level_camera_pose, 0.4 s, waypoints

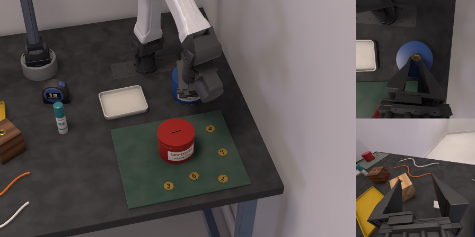R -704 1017 917, 77 22 -61, -63 3 -78, 75. L 26 1048 1189, -5 88 47, 100 1 9, 23. Camera 1136, 0 72 70, 100 0 0
R324754479577522439437503422075 L506762547495588547600501509023

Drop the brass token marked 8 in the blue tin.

L507762547496589546600500508023
